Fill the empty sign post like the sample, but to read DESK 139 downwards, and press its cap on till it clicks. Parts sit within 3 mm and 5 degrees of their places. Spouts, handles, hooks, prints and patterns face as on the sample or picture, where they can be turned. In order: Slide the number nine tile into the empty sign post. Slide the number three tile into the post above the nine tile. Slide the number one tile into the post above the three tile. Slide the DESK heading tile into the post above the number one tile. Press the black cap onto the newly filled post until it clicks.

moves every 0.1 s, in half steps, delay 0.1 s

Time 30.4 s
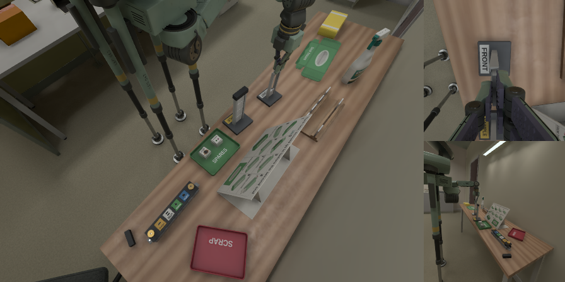C561 R556642404500600500565500424008e518594485

hold
hold
hold
R500486500500500500511
R504472499
R525456496
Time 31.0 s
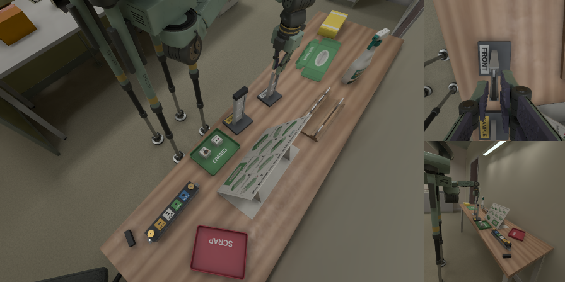C561 R557640404500600500565500424016e518592485

R551448494500498500500
R580460490500496500500
R602480487500494500500
R613506485501494498500e558508450
R613524485501494498500
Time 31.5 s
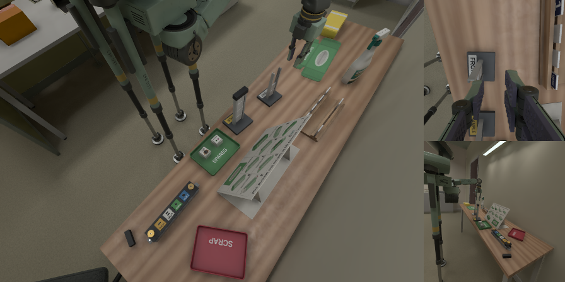C561 R575631402499600500567501426025e528590474

R609540485501492498500
R606550486501492498500
R602558487499492497500
R595564489499494496500
R580574490501496496500
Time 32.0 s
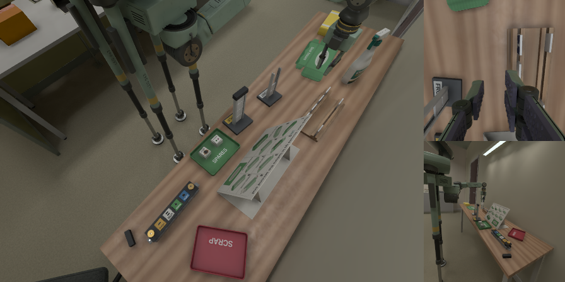C561 R602643398499600499572501431025e542597461

R558574493501496498500
R531560496
R513540498
R503520499
hold
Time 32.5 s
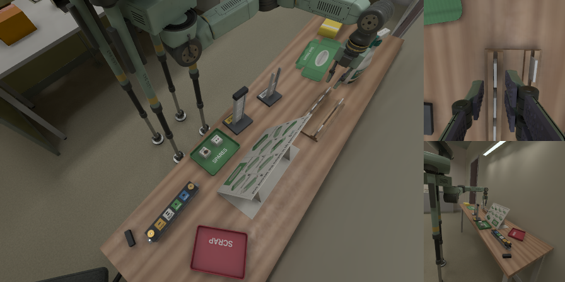C561 R613657397499600500573500432025e546603457

hold
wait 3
R499500502
hold
hold
hold
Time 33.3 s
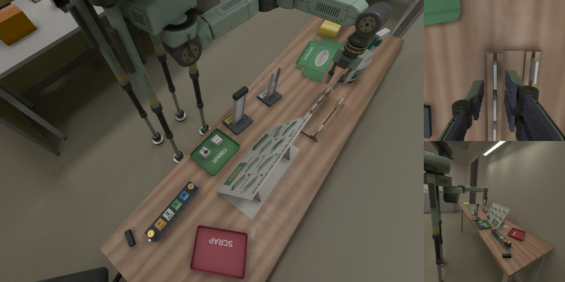C561 R613657397500600500573500432025e546603457

R500506500500500500492
R500514500
R500524500
R500532500500498500500
R500536500
R500534500
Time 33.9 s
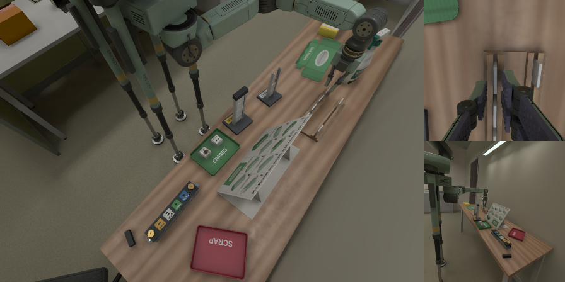C561 R613663397500600500574500433017e546606458

R500528500
R500520500
hold
R500502500
R502500501500500500483
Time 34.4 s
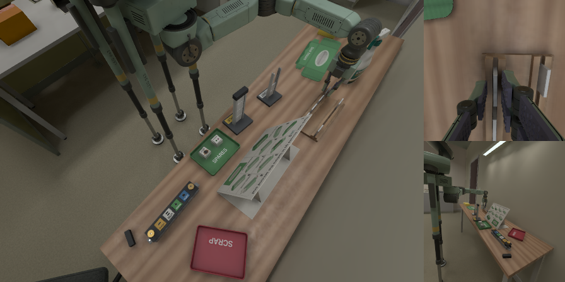C561 R613668397500600500574500433017e546608458

hold
R500500500
hold
hold
hold
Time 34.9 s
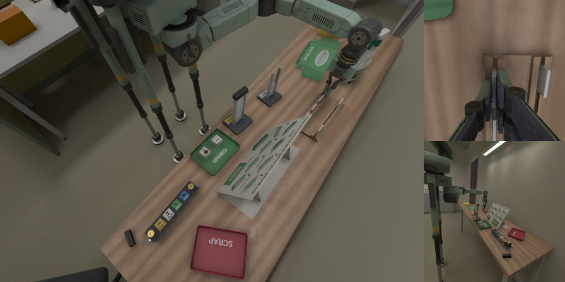C561 R613668397500600500574500433004e546609458

hold
hold
R500490500
R500478500
R500462500
R497452503
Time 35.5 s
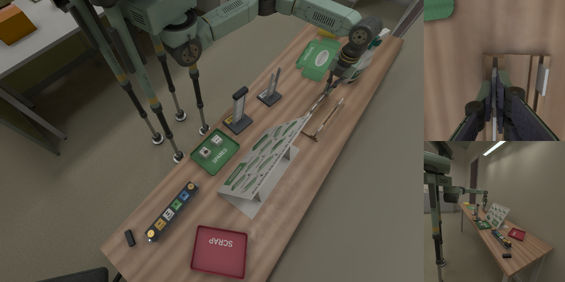C561 R613665397500600500574500433004e546606458

R488432509500502500500
R476418513
R459416521500504500500e474464527
R442420526500506500500
R428430524500506500500
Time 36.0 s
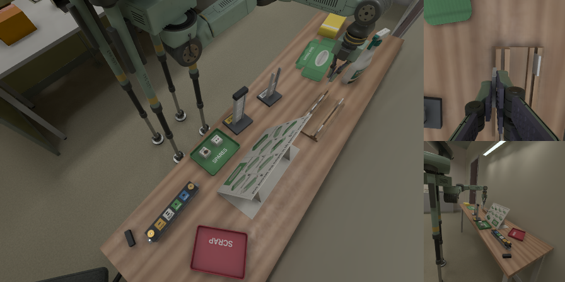C561 R606646401501600500572499431004e540597464

R418436516501506503500
R412444509501508503500
R406448507501508503500
R405454505499506502500
R401460504499506502500
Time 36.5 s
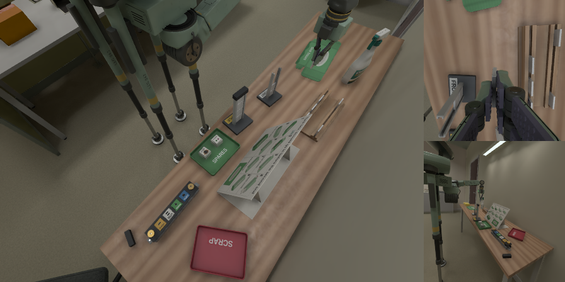C561 R584631404501600500568499427004e528588474

R397478502
R398496500501504504500
R415518502501504504500e470512532
R434534502
R461538501
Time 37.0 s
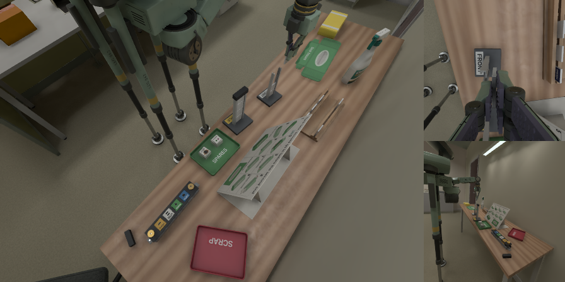C561 R560629405501600500565500424004e518588483

R482530498
R494516498
hold
hold
R502502501
R502504501
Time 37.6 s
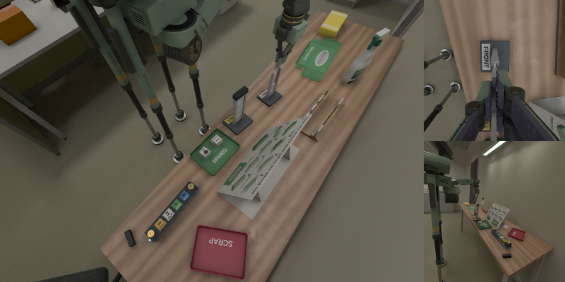C561 R556634405500600500565500424004e517590484

R502508501
R500510500
R500512500
R500512500
R500512500
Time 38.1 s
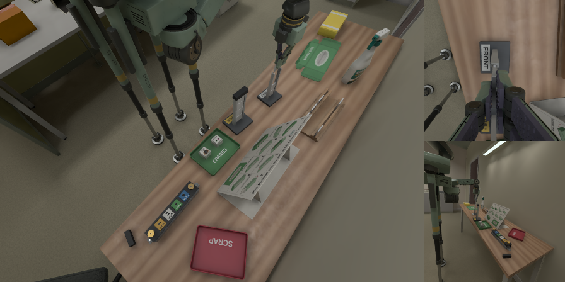C561 R557636405500600500565500424004e517591484

R500512500
R500512500
R500512500
R500512500
R500512500
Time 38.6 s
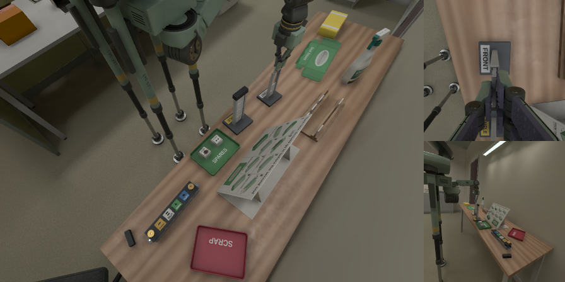C561 R557639405500600500565500424004e518592485

R500510500
R500510500
R500508500500500500510
R500506500500500500508
hold
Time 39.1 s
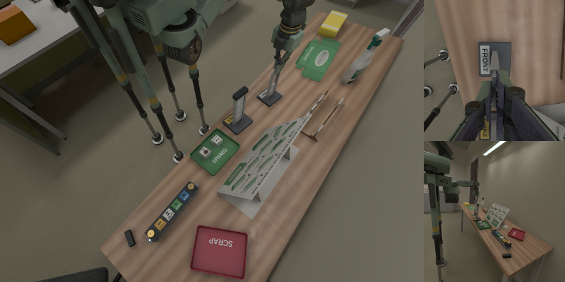C561 R557642405500600500565501424007e518593485

hold
hold
hold
R500490500500500500511
R501476496
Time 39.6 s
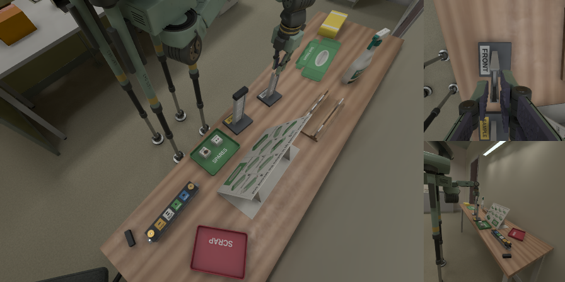C561 R557642405500600500565501424014e518593485

R509458486
R521450469500498500500
R538460446500496500500
R554478424500494500500
R560502415500494500500
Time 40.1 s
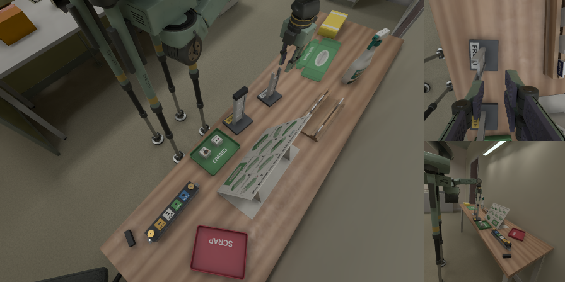C561 R563632396500600500567500425025e522587479

R559522417501494498500e564500425
R558538419499492497500e561512428
R555552422499492497500e555520434
R550562429499494497500
R546570436499494497500
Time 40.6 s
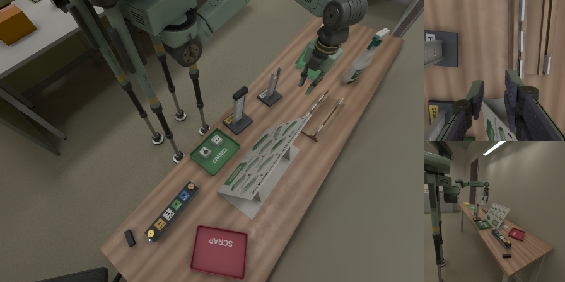C561 R579642373500600500571501430025e542588455

R536572451
R522570467498496499500
R512554485
R504538495
R500516500
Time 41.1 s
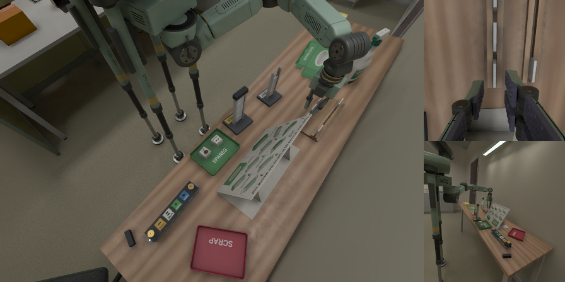C561 R584657366500600500573500432025e548595448

R500506500
hold
hold
R500506500500500500492
R500514500
R500524500
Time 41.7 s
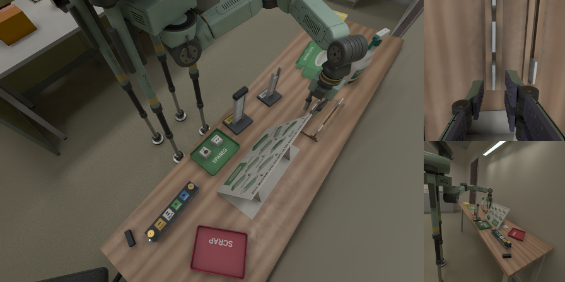C561 R584658366500600500573500432024e548596449

R500530500
R500534500
R500534500
R500528500
R500518500
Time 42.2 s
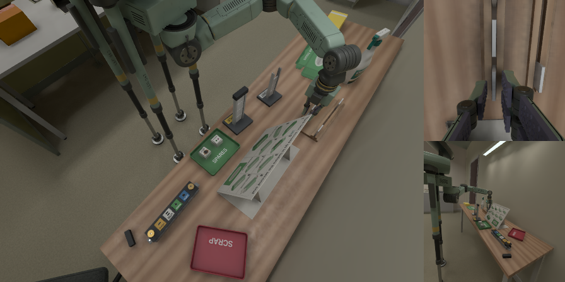C561 R584666366500600500573500432017e549599449

R500508500
hold
hold
R500500500500500500483
hold
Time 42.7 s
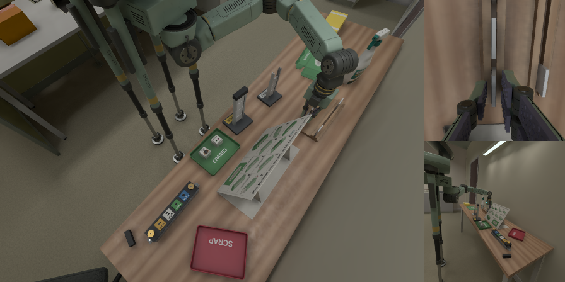C561 R584668366500600500573500432016e549600449

hold
hold
hold
hold
hold
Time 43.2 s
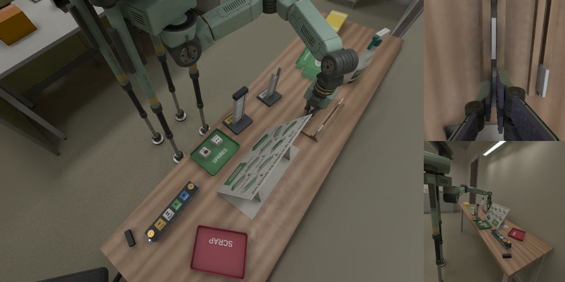C561 R584668366500600500573500432004e549600449

hold
R500490500
R499478502
R499462502
R495448502
R485428507500502500500
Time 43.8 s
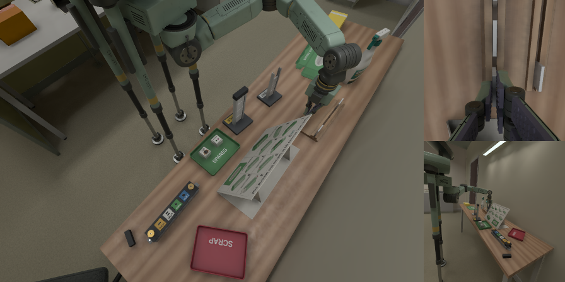C561 R584661366500600500573500432004e548597449

R473416518502504501500e479464518
R458414530500506500500
R446420538500506500500e472484543
R442424550501506503500e471498551
R445430561501506503500e466496554
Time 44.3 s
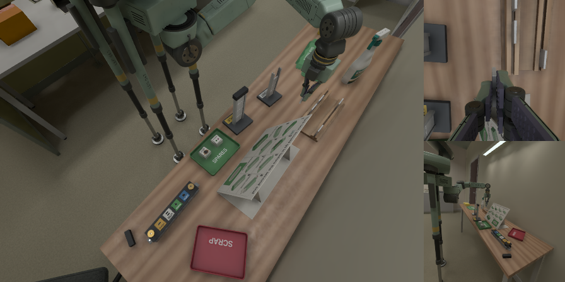C561 R573639374501600500570499429004e541590458

R451434572501508503500
R455442580501508503500
R458462589501506503500
R459482594502504501500e429498575
R462508584e433508570
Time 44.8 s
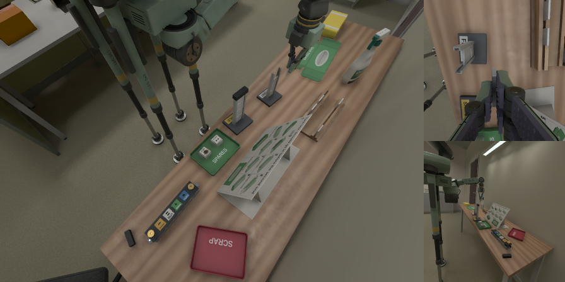C561 R561627395501600500566499425004e526588476

R469530565501502503500
R482538538
R495530515
R499516504500500500500
hold
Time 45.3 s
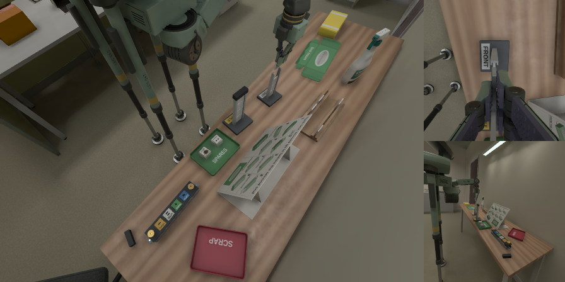C561 R557633404500600500565500424004e519592484

hold
hold
R501502498
R502506501
R502510501
R502512501
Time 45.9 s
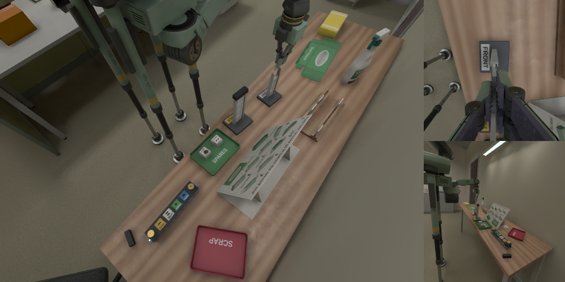C561 R557635405500600500565500424004e519593484

R500512500
R500512500
R500512500
R500512500
R500512500
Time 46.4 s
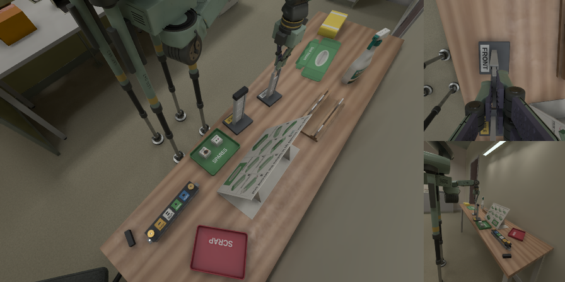C561 R557638405500600500565500424004e519595485

R500512500
R500512500
R500512500
R500510500
R500508500
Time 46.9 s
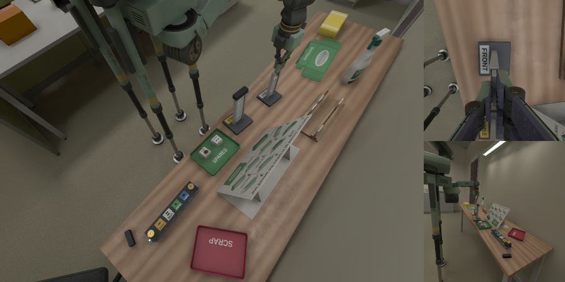C561 R557641405500600500565500424004e519596485

R500506500500500500510
R500504500500500500508
hold
hold
hold
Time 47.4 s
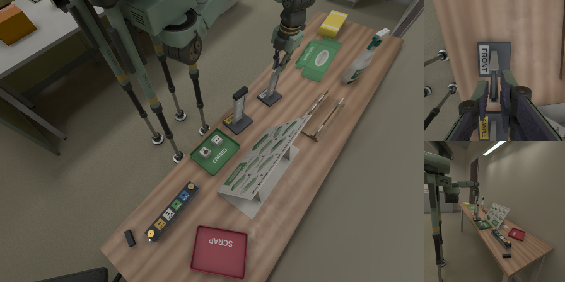C561 R557642405500600500565500424014e519596485

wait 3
R500488500500500500524
R497474497
R484456484500504500500
R470446466500508500500
R451446447500514500500
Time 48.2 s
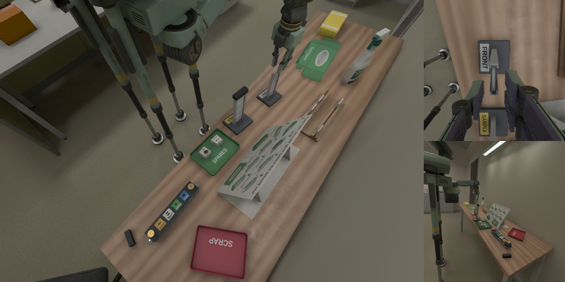C561 R556637403500600500565500424029e519594484

R437456431500518500500
R428470422500522500500e539474450
R423484418500524500500e560498438
R424496416499524502500e564502431
R425502418499526502500e551486427
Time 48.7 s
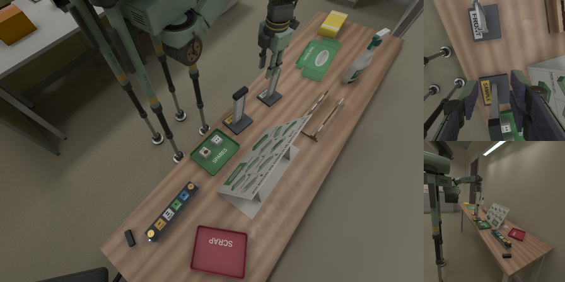C561 R537627383501600500549500413038e531586469

R423504418499528502500e542474422
R423508418499528502500e551490410
R421512417499530502500e558504395
R423514418499530502500e552504389
R423516418498532499500e549512377
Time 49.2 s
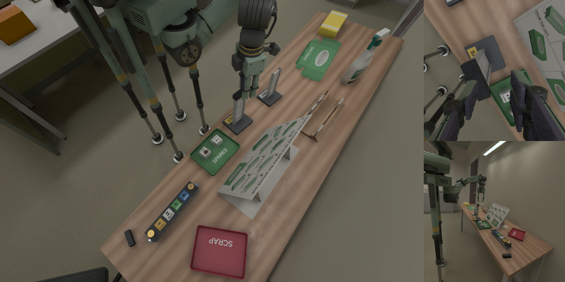C561 R519628364500600501528501404038e541583450

R425516418498532499500e538510373
R425518418499532502500e529518368
R423518418499532502500e519522362
R423518418497534501500e503514365
R424518420498534499500e487500379
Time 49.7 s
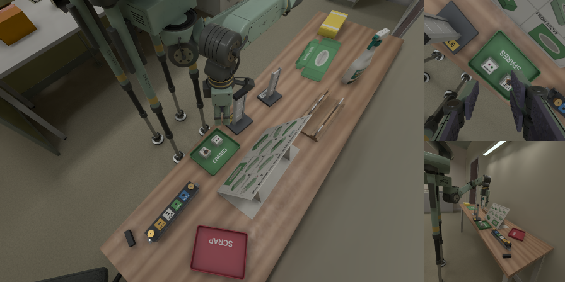C561 R497633341500600501496501400038e550586408

R424520420497534501500e475498383
R423522418499534502500e468500385
R427522419497532501500e462504391
R427522419498532499500e457508394
R427524419498532499500
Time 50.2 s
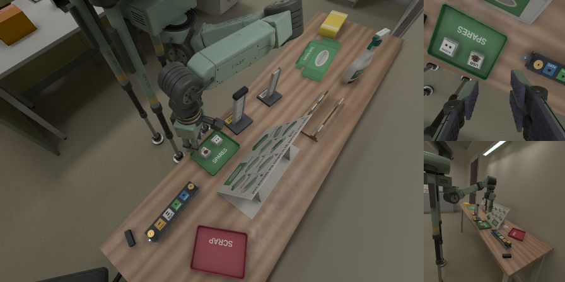C561 R479638322500600501469501405038e543586383

R427524419497532501500
R429526420497532501500
R427528419497530501500
R427530419497530501500
R427530419497530501500
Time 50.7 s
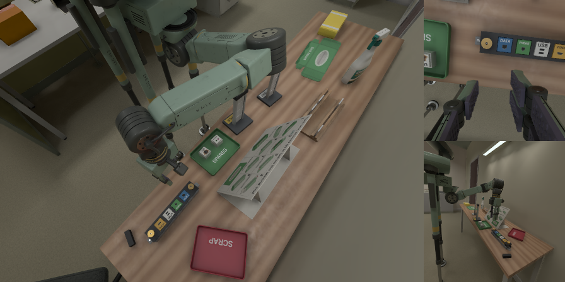C561 R459645301500600501443501418038e528590358

R427532419498528499500e424534427
R429534420498526499500
R430536420497526501500
R430540420497526501500
R434544424497522501500
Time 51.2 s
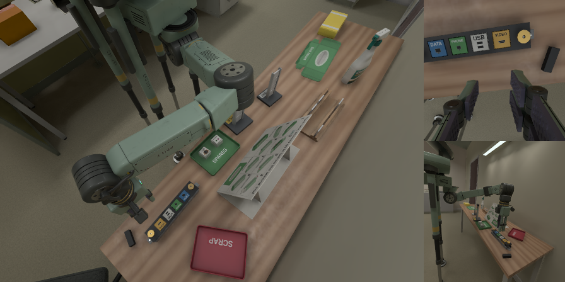C561 R439653280500600501424501435038e507598339

R437550427497520501500
R446554437498516499500
R457554447498512499500
R474544465497508501500
R493532483
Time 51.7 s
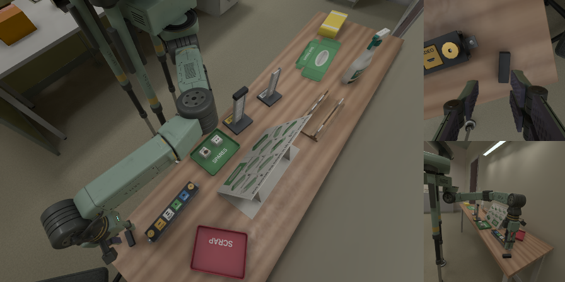C561 R423666263501600501414501449038e484607329

R503516492
hold
hold
hold
hold
hold
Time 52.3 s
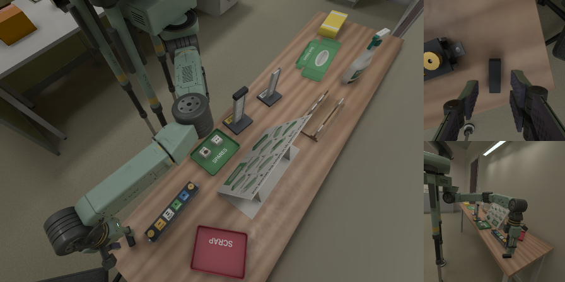C561 R422670261500600500413500450038e482610328

hold
R501500498
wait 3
R499506502500500500491
R499514502
R497526501
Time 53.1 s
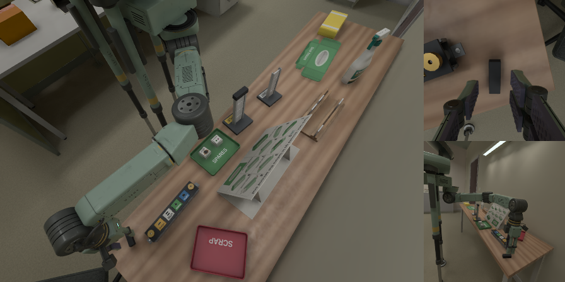C561 R422670261500600500413500450036e482610328

R497536501
R498540499
R500536500
R500530500
R500520500
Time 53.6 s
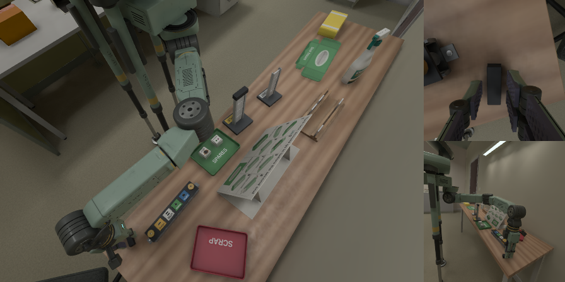C561 R421680261500600500413500450029e483615327

hold
hold
hold
R500500500500500500471
hold
hold
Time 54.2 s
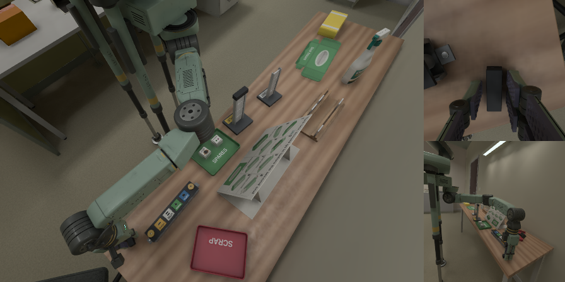C561 R421682261500600500413500450028e483615327

hold
hold
hold
hold
hold
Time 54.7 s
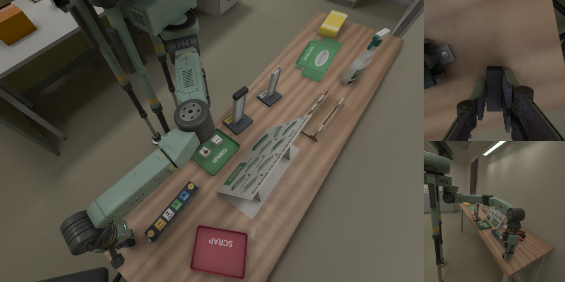C561 R421682261500600500413500450017e483615327

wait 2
R500488500
R501472503
R509448510500502500500
R522432522500504500500
R540428544500510500500
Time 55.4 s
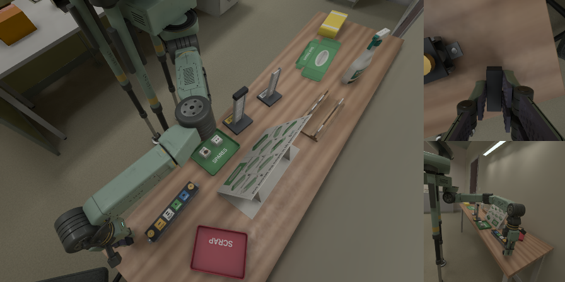C561 R423672263500600500413500451017e486610329

R553432561500514500500
R565444574503518499500
R570456580503518499500
R573464581503520499500
R574464579502522501500
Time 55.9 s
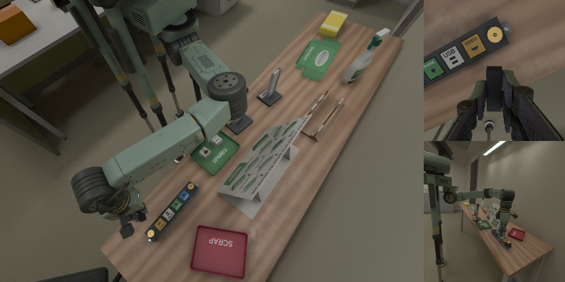C561 R440658282500600499406500465017e510600339

R576466580502522501500e587488560
R578466580503522499500e585492566
R578468580504524499500
R578468578504526499500
R578468578502526501500
